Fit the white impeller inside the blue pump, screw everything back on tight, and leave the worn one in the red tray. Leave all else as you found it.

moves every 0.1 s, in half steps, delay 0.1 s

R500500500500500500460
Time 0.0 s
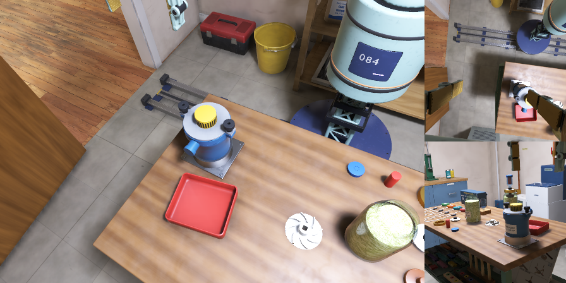C555 R450589398500600500586500449176e541434424

R500498500500504500460
R501494498500510500460
R502494495500528500460
R505500489500550500460
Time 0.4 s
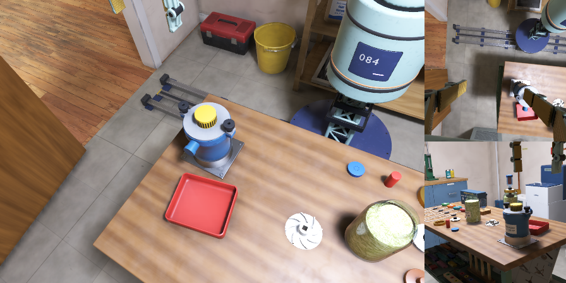C555 R450589397500600500580500441146e541434424

R507506485500566500460
R508510482500572500460
R509512480500572500460
R511516476500572500460
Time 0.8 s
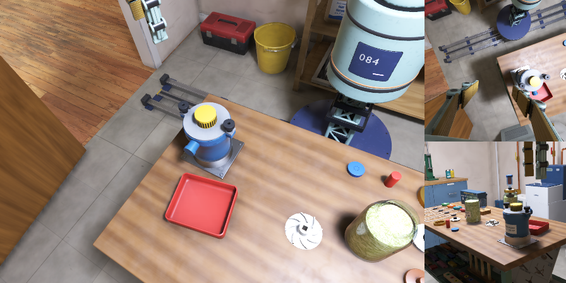C555 R452590394500600500541500409089e541434422

R513518471500570500460
R517520468500570500500
R517520468498572499500
R515520467497572501500
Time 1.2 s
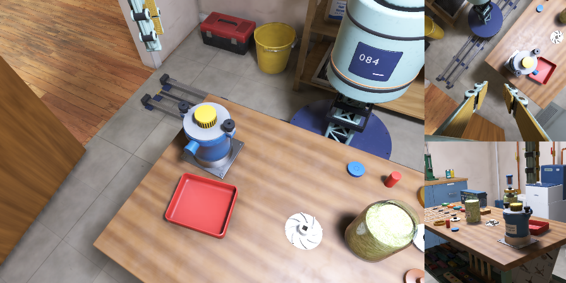C555 R455595387500600501489501401049e541435418

R515522467498572499500
R516522465500572500500
R516522465500570500500
R517522466498572499500
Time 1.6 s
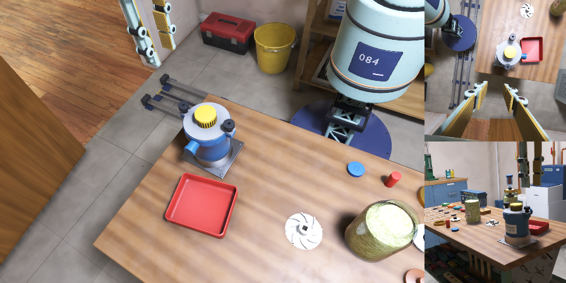C555 R458599380500600501440501420049e540437413

R517522468497572501500
R515522467497570501500
R516520465500570500500
R515522467500572500500
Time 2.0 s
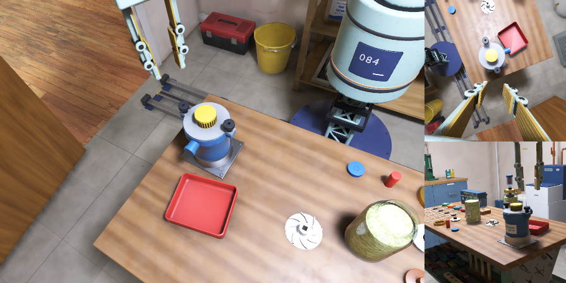C555 R461604373500600501407500462049e539438409

R515522467498572499500
R515520472498572499500
R511518474498570499500
R511516476499570502500
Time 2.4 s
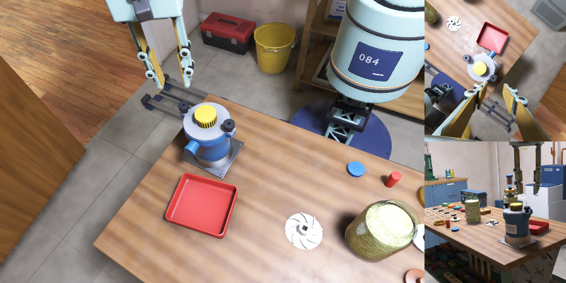C555 R464608366500600501401500515049e538440404

R508514482499572502500
R508514486498572499500
R504512491498566499500
R502510495500556500500
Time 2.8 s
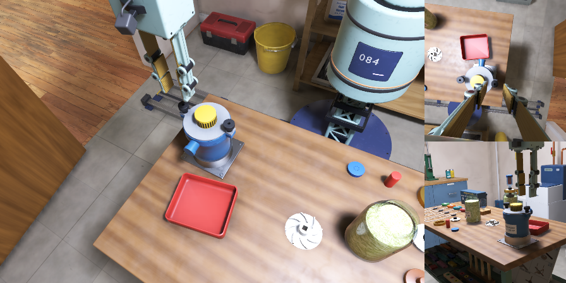C555 R466611363500600500422500562049e538441402

R502510496500538500500
R501508498500518500500
R500506500
R500506500
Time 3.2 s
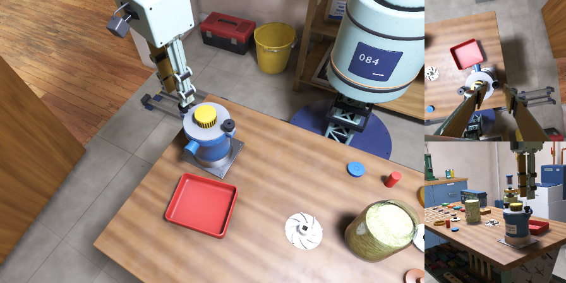C555 R466613363500600501434500575049e537442401

hold
hold
hold
hold
hold
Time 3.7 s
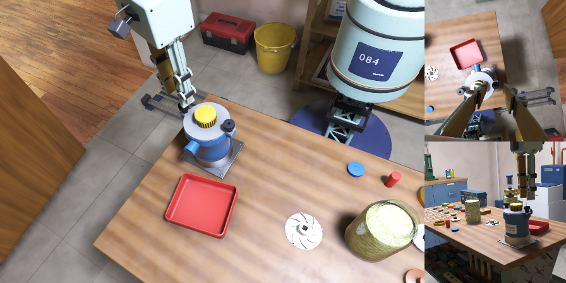C555 R466614363500600500434500575049e536443401

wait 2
R501520503500500500488
R503540503
R501546503
R501536503
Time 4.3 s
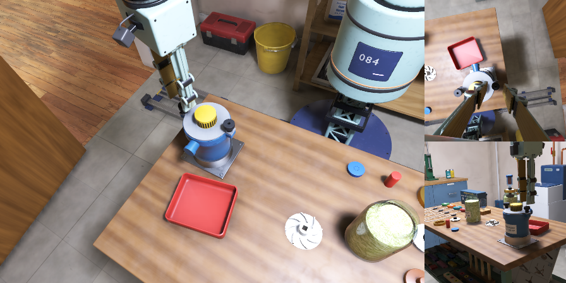C555 R466620363501600501434500575049e533445399

R501524503
R502518501
hold
hold
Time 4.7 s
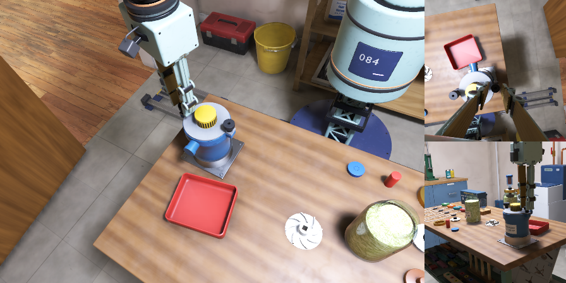C555 R467624364500600501434500575037e531447398

R500500500
R500500500500500500464
hold
R500500500
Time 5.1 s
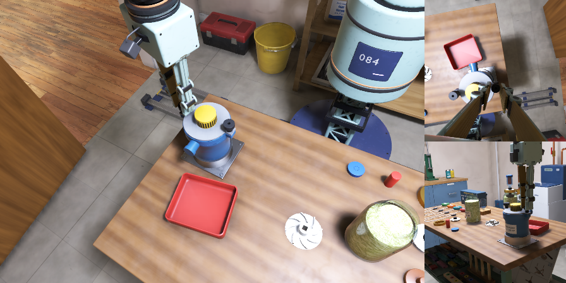C555 R466624364500600501434500575025e531447399

hold
hold
hold
R501500498498466499500
R501500498498432499500
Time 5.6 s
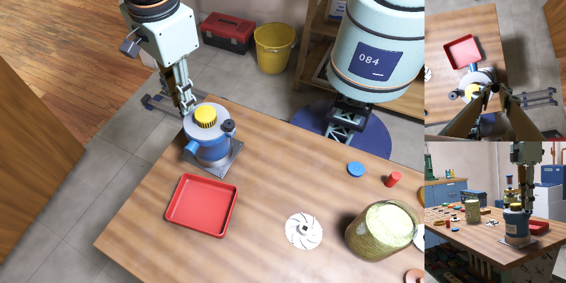C555 R466624364500600500428500569024e531447399

R501500498500416500500
R501500498500416500500
R501500498500416500500
R501500498498416499500
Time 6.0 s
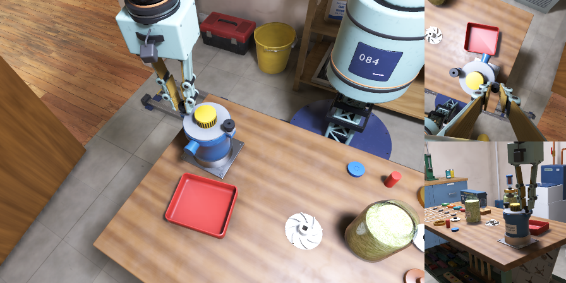C555 R466624364500600500401500515024e531447399

R501500498498416499500
R501500498500416500500
R501500498500418500500
R501500498500416500500
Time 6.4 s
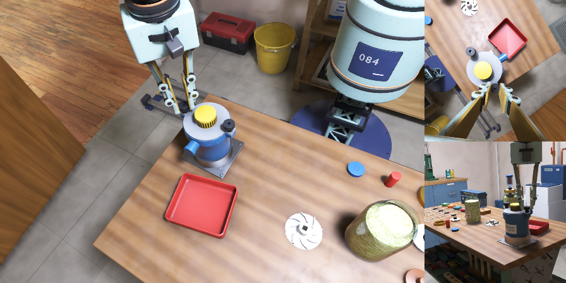C555 R466624364500600500411500455024e531447399

R501500498500416500500
R501500498500416500500
R501500498500418500500
R501500498500418500500
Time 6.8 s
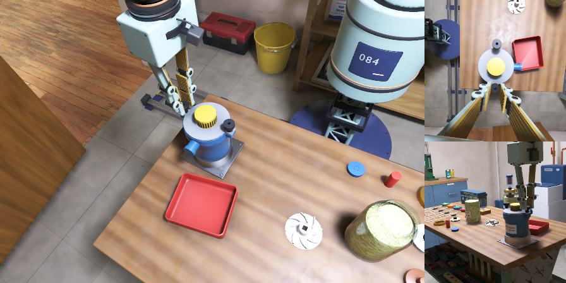C555 R466624364500600500454500411024e531447399

R501500498500416500500
R501500498501416498500
R501500498501418498500
R501500498500418500500
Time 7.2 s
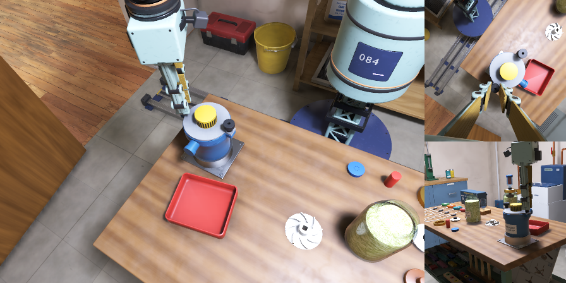C555 R466624364500600500514500401024e531447399

R501500498499416502500
R501500498500416500500
R501500498500416500500
R501500498500416500500
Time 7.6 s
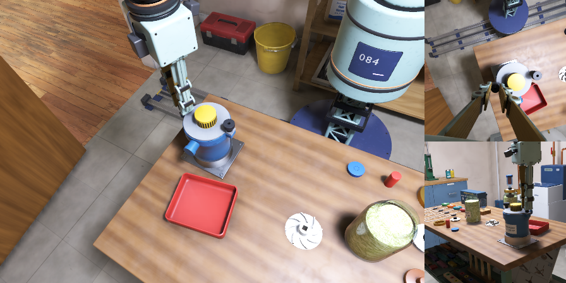C555 R466624364500600500569500428024e531447399

R501500498500418500500
R501500498500418500500
R501500498500418500500
R501500498500416500500
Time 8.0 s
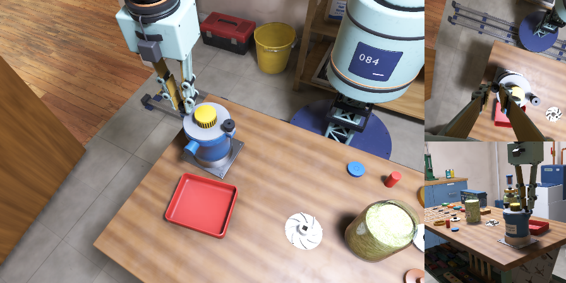C555 R466624364500600500598500480024e531447399

R501500498500416500500
R501500498500416500500
R501500498500418500500
R501500498500418500500
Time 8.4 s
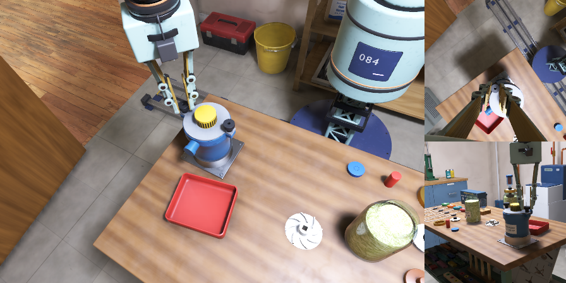C555 R466624364500600500591500541024e531447399

R501500498500416500500
R501500498500416500500
R501500498500418500500
R501500498500416500500
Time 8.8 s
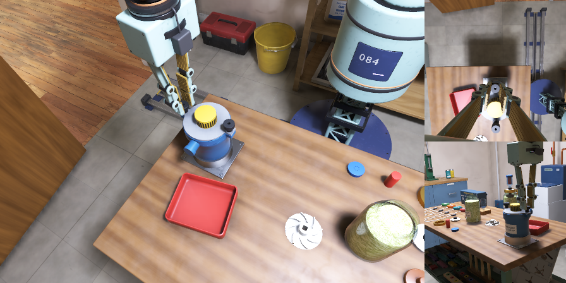C555 R466624364500600500551500586024e531447399

R501500498501416498500
R501500498501418498500
R501500498500418500500
R501500498499426502510
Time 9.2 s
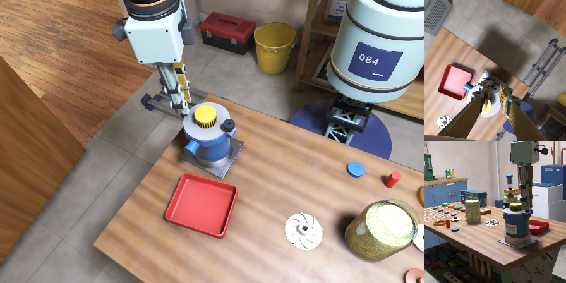C555 R466624364500600500492500600024e531447399

R501500498500456500509
hold
hold
hold
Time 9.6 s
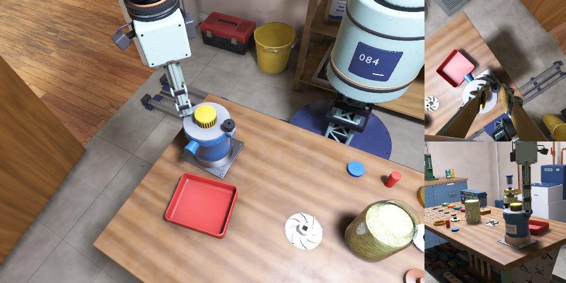C555 R466624364500600500473500596033e531447399

hold
R500500500500510500500
R500500500500542500500
R500500500500570500500
R500500500500582500500
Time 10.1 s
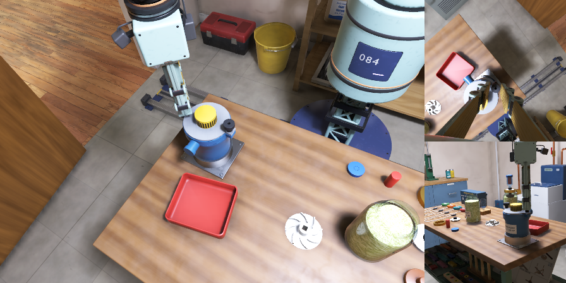C555 R466624364500600500493500600033e531447399

R500500500500582500500
R500500500500582500500
R500500500500584500500
R500500500500584500500
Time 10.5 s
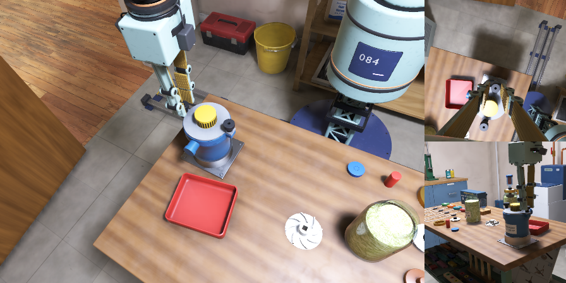C555 R466624364500600500552500586033e531447399

R500500500500582500500
R500500500500582500500
R500500500500582500500
R500500500500584500500
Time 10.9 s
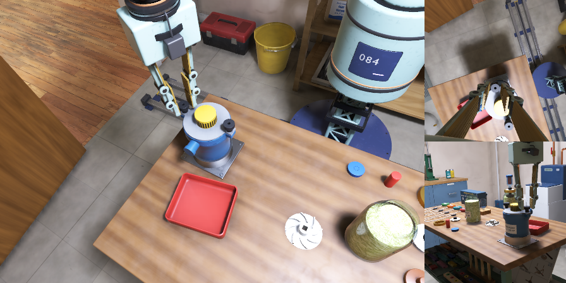C555 R466624364500600500592500540033e531447399

R500500500500584500500
R500500500500582500500
R500500500500582500500
R500498500501582498500
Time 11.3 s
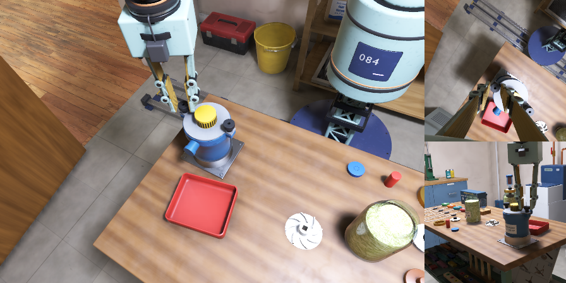C555 R466624364500600500598500479033e531447399

R500498500501582498500
R500500500500582500500
R500502500500582500500
R500500500500582500500
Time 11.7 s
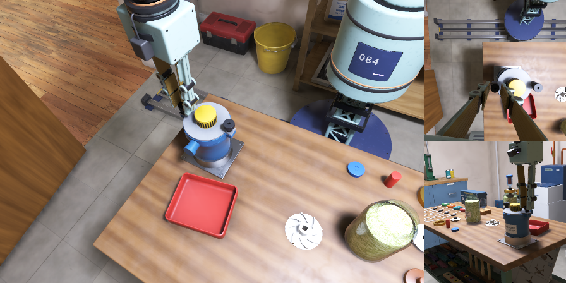C555 R467624364500600500568500426033e531447399

R500500500500582500500
R502500501500582500500
R500500500500584500500
R498500499500584500500
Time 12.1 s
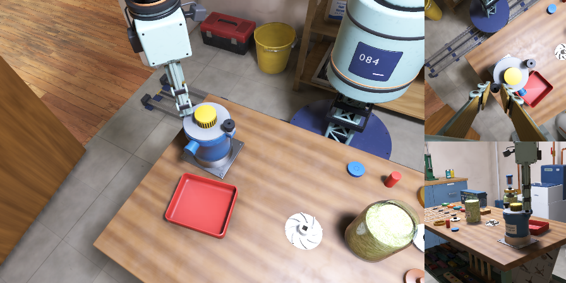C555 R467624364500600500513500401033e531447399

R500500500500582500500
R500500500500582500500
R500500500500582500500
R501500498500582500500
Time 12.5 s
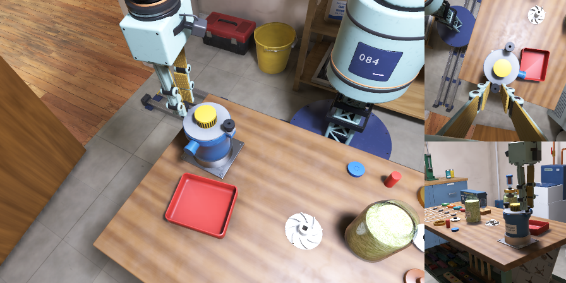C555 R466624364500600500453500412033e531447399

R501500498500582500500
R500500500500582500500
R499500502500582500500
R500500500500584500500
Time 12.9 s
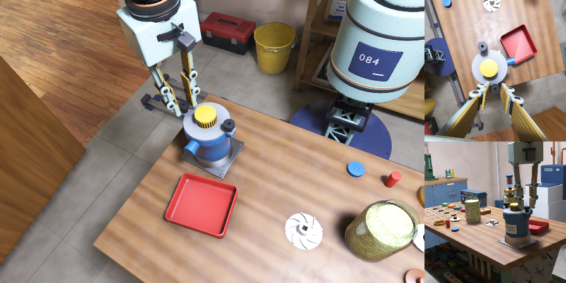C555 R467624364500600500411500455033e531447399

R500500500500584500500
R500500500500582500500
R500500500500582500500
R500500500500582500500
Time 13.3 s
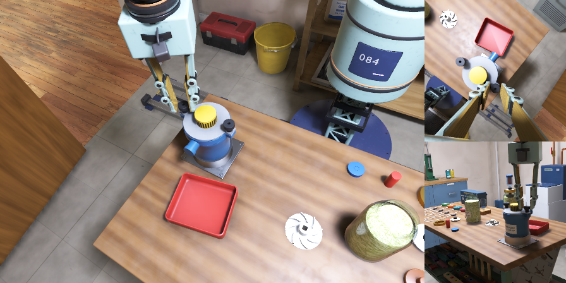C555 R466624364500600500401500516033e531447399

R500500500500582500500
R500500500500582500500
R500500500500568500467
R500500500500536500500
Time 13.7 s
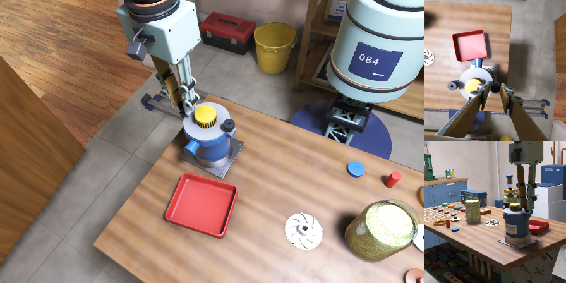C555 R466624364500600500428500569033e531447399

hold
hold
hold
hold
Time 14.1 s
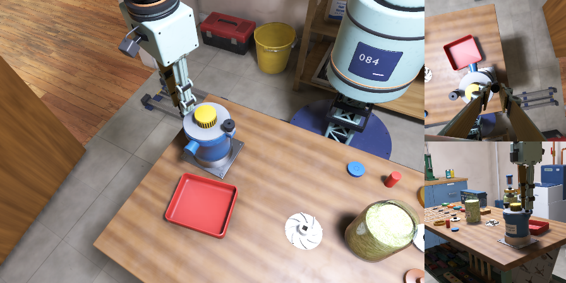C555 R466624364500600500435500576026e531447399

hold
hold
R501500498500464500500
R501500498500430500500
R501500498500416500500
